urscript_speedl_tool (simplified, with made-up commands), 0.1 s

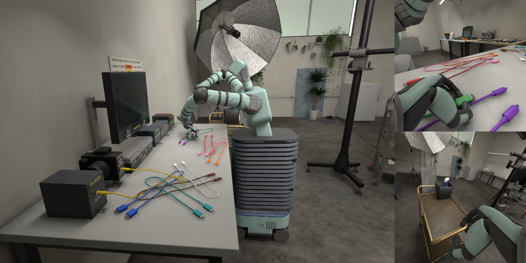R 67 281 1951, -23 87 44, 88 0 47, 14, tips 14 21 91, 14 58 92, 5 36 62. L -49 423 1282, -22 74 -63, -94 -1 33, 6, tips 18 -25 91, 15 -49 93, 5 -37 54. Base. Camera 423, -1 27 96, 100 2 0

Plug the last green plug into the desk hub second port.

right: speedl(in_tool([0.000, -0.005, 0.001, 0.00, 0.00, 0.00]), a=5)
right: rq_move(210)
right: set_thumb([0.000, 0.000, 0.000])
right: set_index([0.000, 0.000, 0.000])
right: set_middle([0.000, 0.000, 0.000])
left: speedl(in_tool([0.056, 0.005, -0.056, -0.05, 0.00, 0.07]), a=5)
left: rq_move(255)
left: set_thumb([0.000, 0.000, 0.000])
left: set_index([0.000, 0.000, 0.000])
left: set_middle([0.000, 0.000, 0.000])
set_base([0.000, 0.000, 0.00])
